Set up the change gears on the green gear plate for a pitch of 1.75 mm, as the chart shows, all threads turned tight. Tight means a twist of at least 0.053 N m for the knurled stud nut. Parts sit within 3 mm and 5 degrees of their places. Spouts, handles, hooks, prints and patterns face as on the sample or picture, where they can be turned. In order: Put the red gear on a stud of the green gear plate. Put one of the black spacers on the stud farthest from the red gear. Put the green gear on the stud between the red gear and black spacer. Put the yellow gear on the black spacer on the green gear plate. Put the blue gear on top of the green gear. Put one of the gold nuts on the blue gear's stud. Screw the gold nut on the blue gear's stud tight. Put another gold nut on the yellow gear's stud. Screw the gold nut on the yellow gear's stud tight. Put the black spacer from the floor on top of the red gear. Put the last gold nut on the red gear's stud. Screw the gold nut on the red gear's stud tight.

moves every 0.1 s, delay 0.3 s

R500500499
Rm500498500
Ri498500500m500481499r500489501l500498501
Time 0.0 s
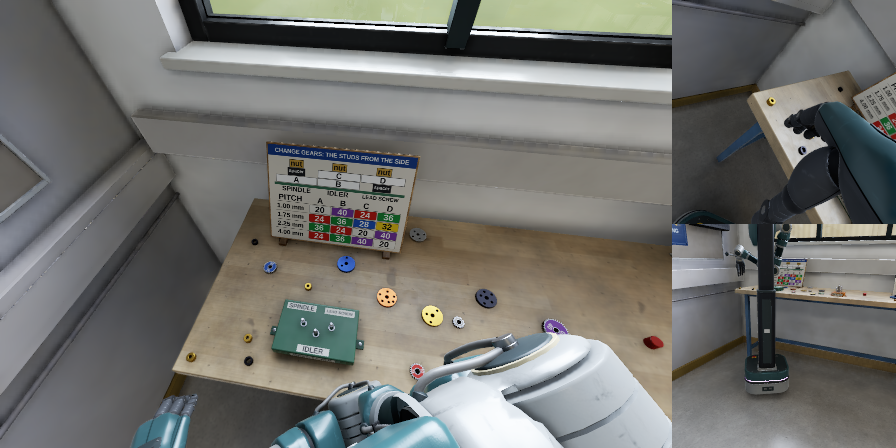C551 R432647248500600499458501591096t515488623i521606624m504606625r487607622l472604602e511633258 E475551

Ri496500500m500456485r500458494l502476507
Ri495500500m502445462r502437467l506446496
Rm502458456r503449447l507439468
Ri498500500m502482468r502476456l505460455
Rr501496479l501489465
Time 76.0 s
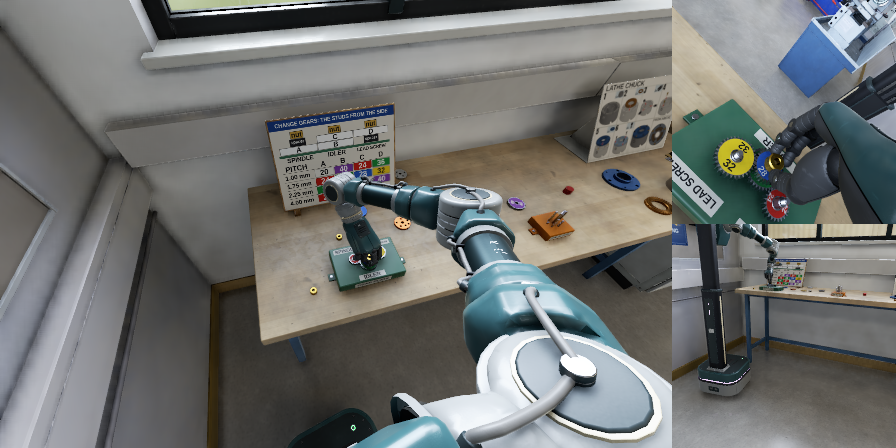C551 R523666354507600493544491411010t514532624i524560626m506555625r490543556l478542551e556588326 E475551

R504501498500558500500
R505502498500558500500t506520493
R505502497500558500500
R505502495500558500500e552489467
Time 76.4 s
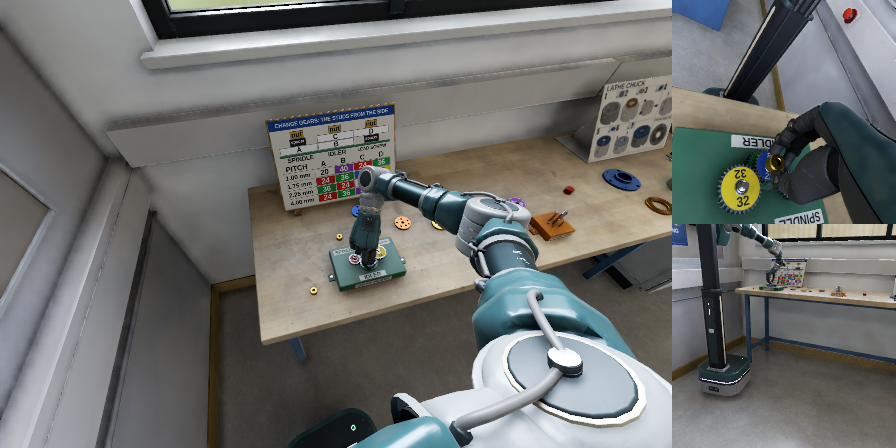C551 R523666354499600491466491406009t512532624i525559625m506554625r490543556l478542551e565590321 E475551

R505502494499557500500e549482467
R505502493499555500500t508519494e542478470
R504502492499547500500e531479477
R504503492499537500500
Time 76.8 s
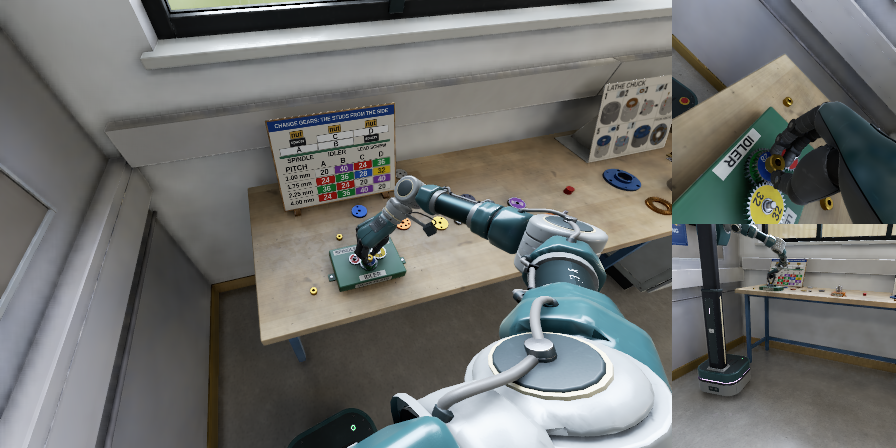C551 R524665355492600495408491463009t511533624i524559626m506555626r490543556l478542551e586588309 E475551

R503503492499531500500
R503503492499528499500t508518494i496482493m500493496
R502503492499523499500
R501503492499518500500t507516494i497483493m500492496
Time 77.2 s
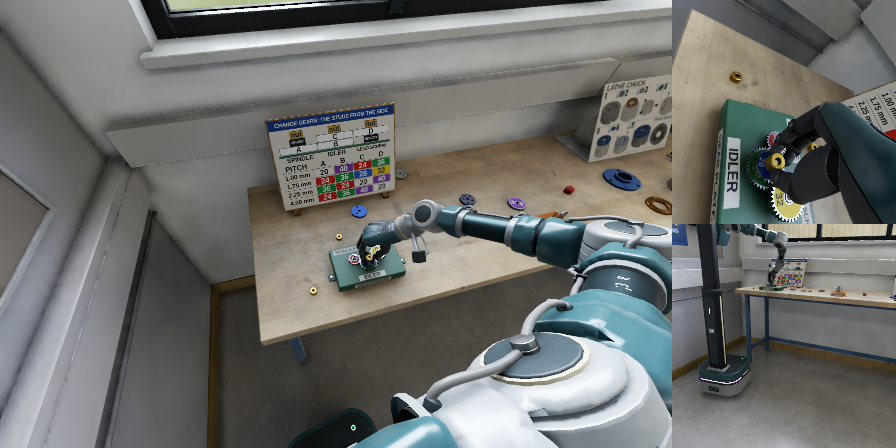C551 R524665355490600501404490525009t513534624i524560626m506556626r490543556l478542551e600579299 E475551

R501503491498515500500
R500503491498514499500i497481492
R499503491499515499500e504511489
R499503491499515500500t505515495i495479492e504517485
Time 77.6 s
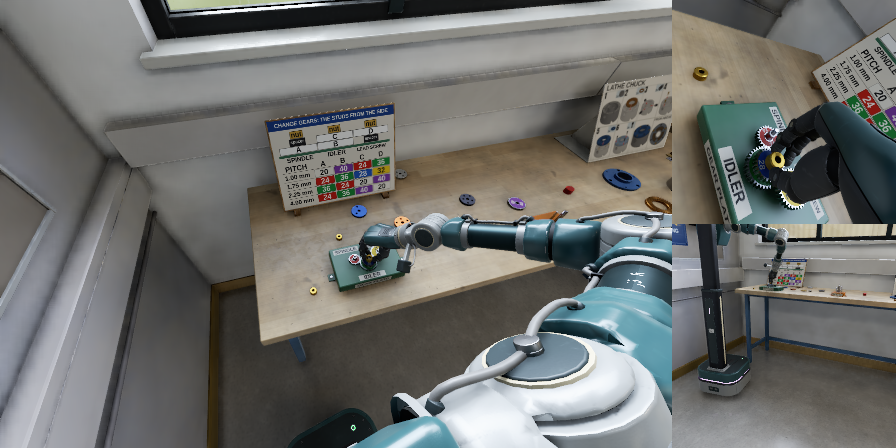C551 R525665354490599504416489554009t515534624i524562626m506556625r490543556l478542551e602574298 E475551

R500502491499515500500
R499503490499522499500i496481493
R498503491499532499500
R498502491499539500500
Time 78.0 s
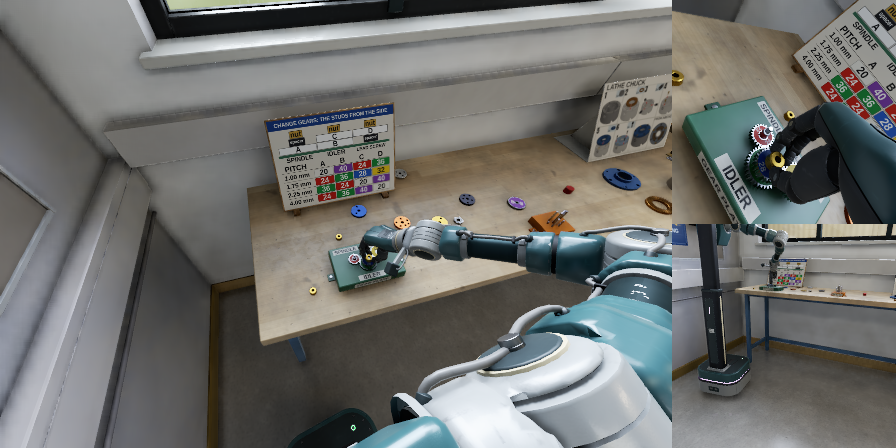C551 R524665354491599506429490570009t515534623i525562626m506555625r490543556l478542551e604577294 E475551

R498502491499546501500t504515495i495479492
R497502492499553501500
R496502492499557500500i495480492e451565485
R495502493499557500500i497481492m500494497e439560493
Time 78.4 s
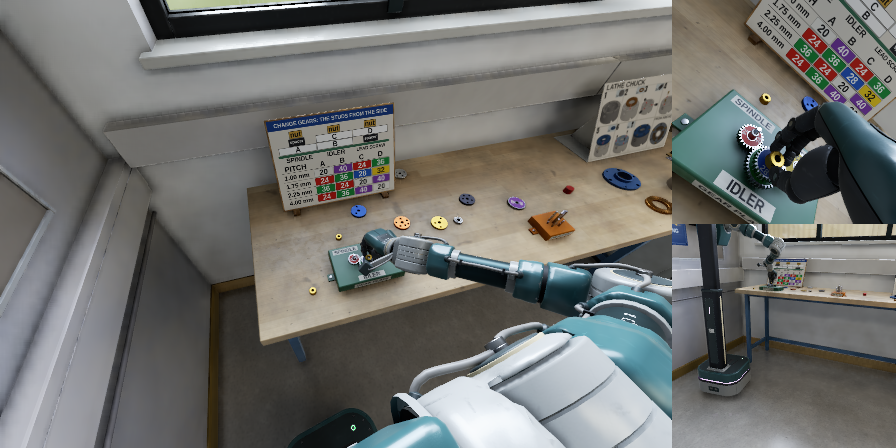C551 R524665353495600509469490595009t515535623i526562626m506555625r490543556l478542551e602590286 E475551

R494501494499557500500e431551500
R494501495499557500500t501515495i498481493m500496498e428540505
R494501496499547500500t500515495i496480493e438525508
R495500497499535499500i495478492
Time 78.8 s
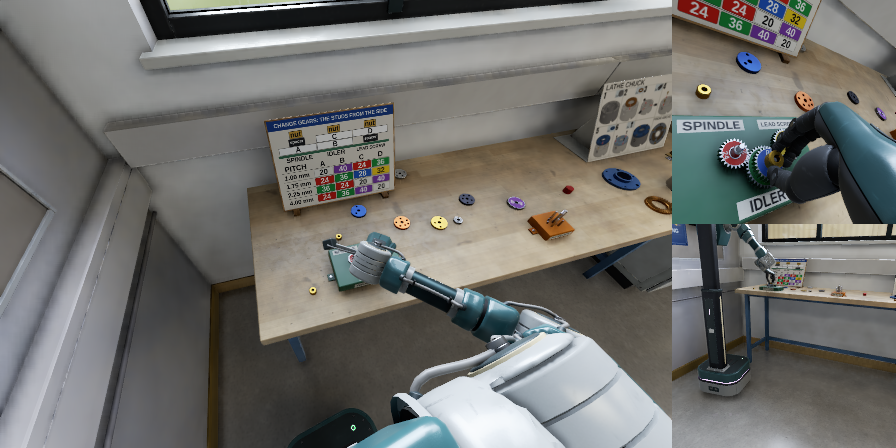C551 R524665353502599510548490587009t517534624i524563626m506554625r490543556l478542551e584616280 E475551

R495500498500528500500e454514500
R495500498500527500500i496480492e436520484
R495499499500530501500i497481493e415517479
R496500499499536500500e405504487
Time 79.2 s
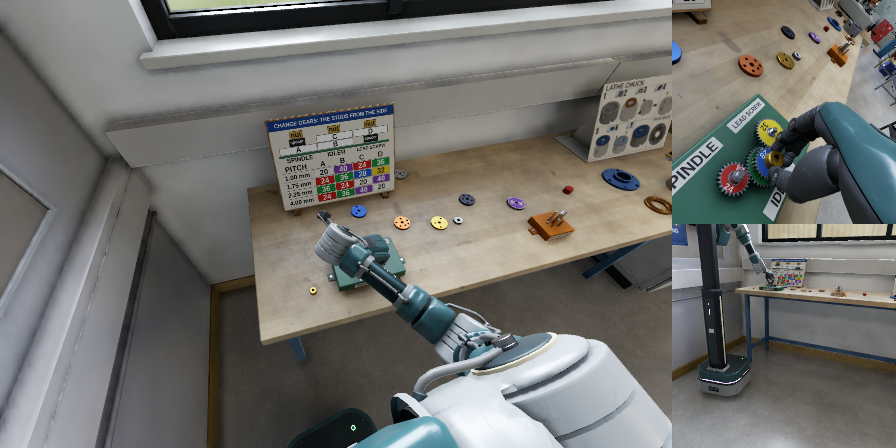C551 R524666353507600507590490542009t516534624i524562626m506554624r490543556l478542551e559628282 E475551

R496500499499540500500e408489503
R496500499499541500500i497480492m500497499e421477516
R496500499500539500500e437470524
R496500499500526499500e461476519
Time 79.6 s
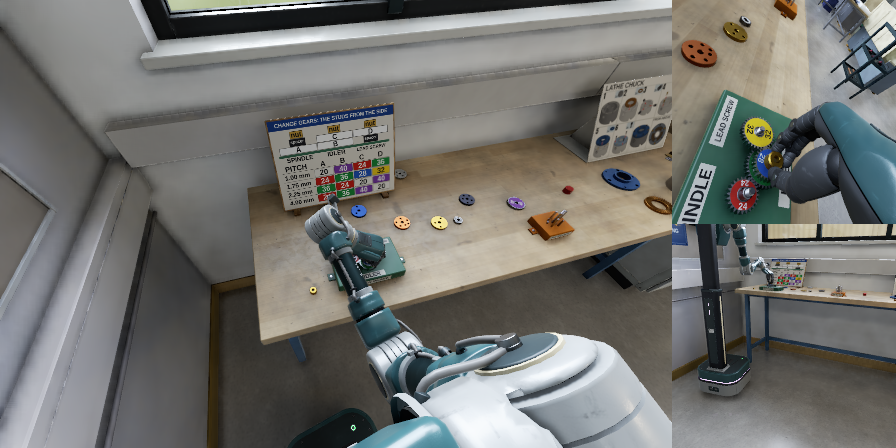C551 R524666354509600503600491495009t516534624i523562626m506553624r490543556l478542551e528633277 E475551

R497500498500511499500
Rt500516494i498481492m500498499
hold
Rt499514496i498483494
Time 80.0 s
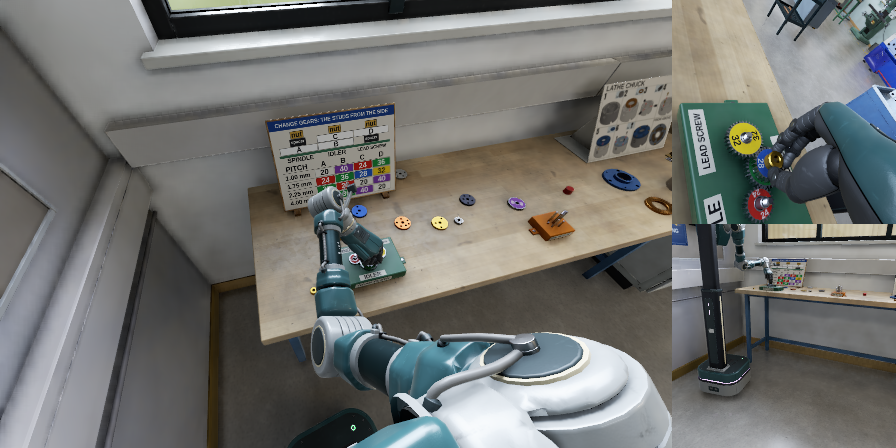C551 R524666353510600498587491452009t516534624i523562626m506553625r490543556l478542551e502624283 E475551

R499499498t500506499i499493498m500499500
R501498499t501500500i499501500m500501500
R503497500t501499500i499501500
R506496501500499501500t501499500i499502500m500502500
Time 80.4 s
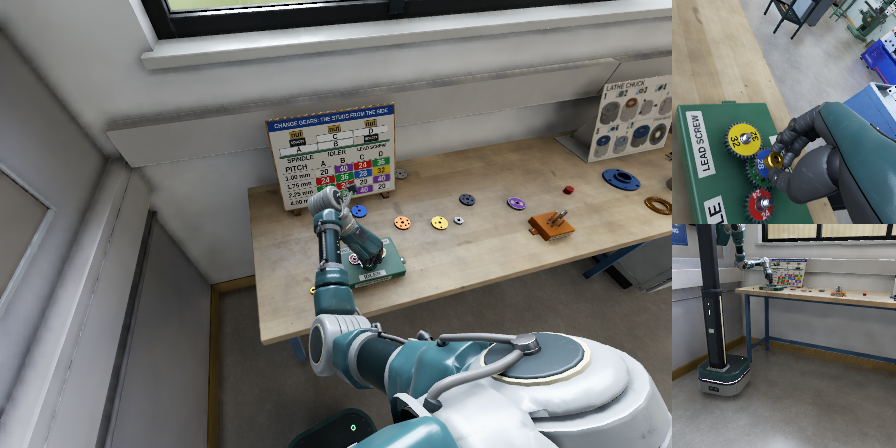C551 R524666353510599498587490451009t515533624i524562626m506553625r490543556l478542551e501623284 E475551

R506495501500489500500t500499500i499502500m500503500e513508495
R505496501501476500500t501497500i499505500m500505500e528518484
R503497500501461500500t501494499i500506500m500514500r500499502l500500503e551527476
R502497498500450500500t501494499i501504500m500516500r500498506l500499504e566527470
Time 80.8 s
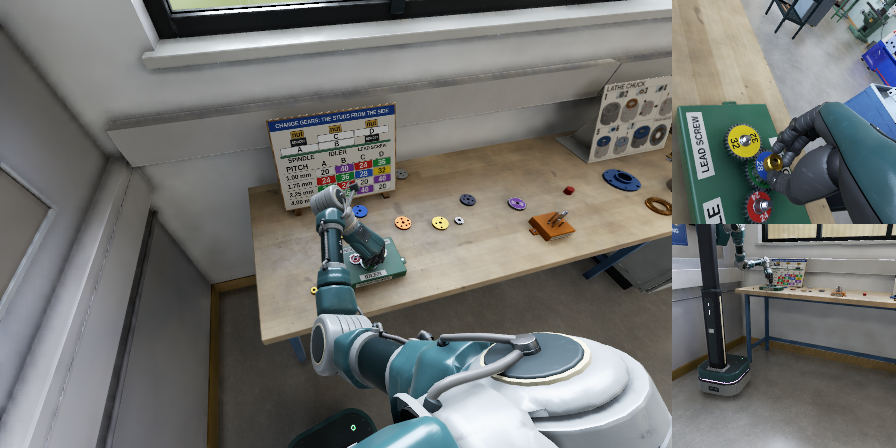C551 R526665354509600498588491453015t515529625i523563626m506555625r490543556l478542551e502623284 E475551

R500499496500444500500i501501499m500509500r500498504l501498506
R499499497500442500500t499498499m500501500r500498506l500499503e564513465
R498498498500442500500t499501500r500499505e580504475
R499499498500442500500t499504500r500499505l500500502
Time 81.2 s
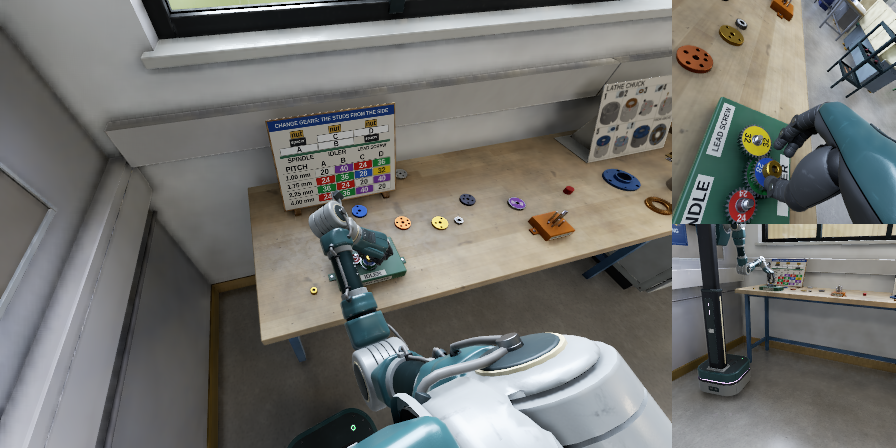C551 R526664354509600503599491511032t516522624i523569626m506570625r490542559l478541554e521633274 E475551

R500500498500442500500r500500502
R500499498500442500500r500500501
R499499498500442501500
R499499499501442501500l500499501e582451514
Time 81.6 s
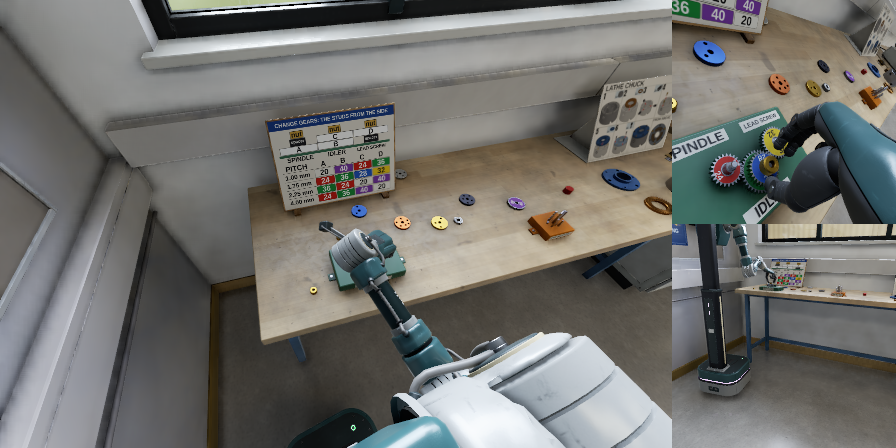C551 R526664354504600508558491581030t515523624i523568625m506568625r490540565l478540557e551635263 E475551

R499499499501445501500
R499499498500449501500
R499498499500455501500
R500498500500463501500l501500500
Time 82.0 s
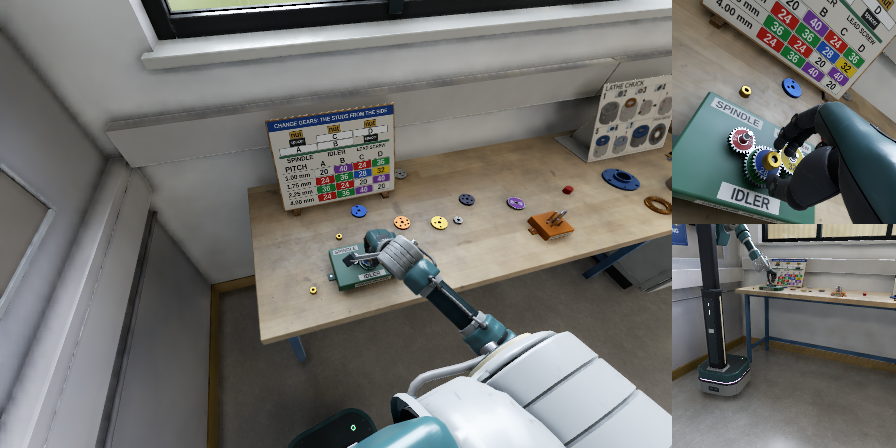C551 R525664354498600509478491597028t515525624i523568625m506568625r490540566l478539559e583622263 E475551

R500498499500469501500
R501499499500471500500
R501499499500470500500
R500498499500468501500
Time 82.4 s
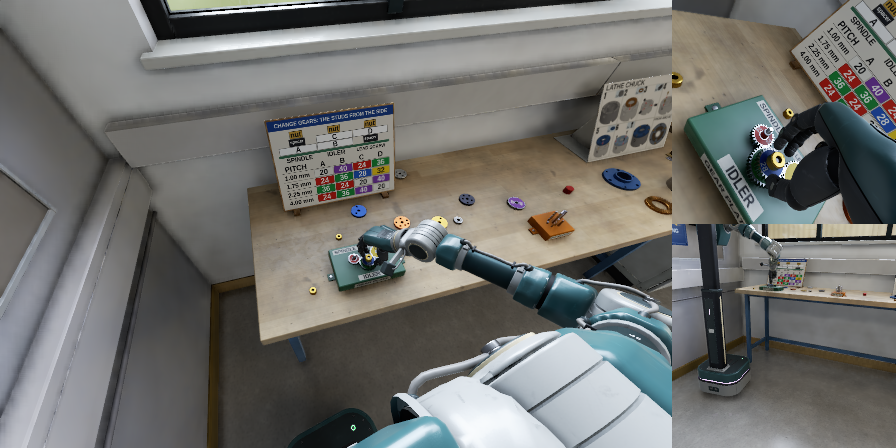C551 R524664354493600505427492567028t515525624i523568625m506568625r490540566l479539559e602596280 E475551

R498498499500466501500
R498499499500464501500
R498499499501456500500
R498499499501447500500
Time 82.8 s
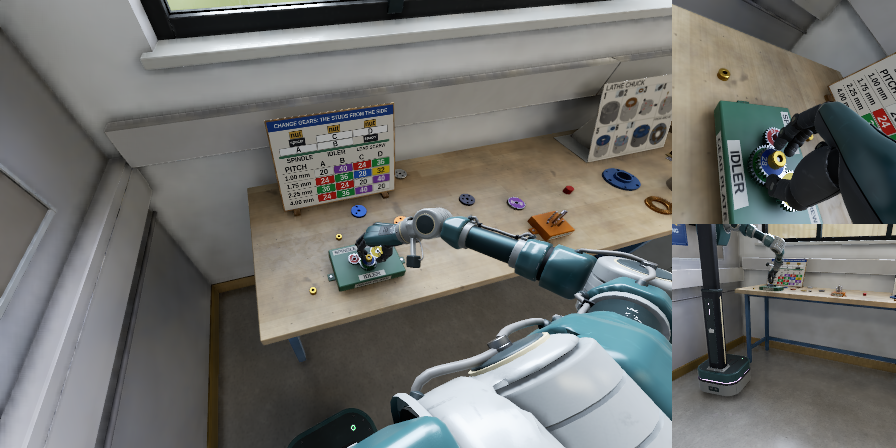C551 R525664354492600501405492529028t515525624i523569625m506568625r490540566l479539559e602588290 E475551

R497498499500443500500
R498499499500443500500
R498499499501443499500
R499500499501442499500
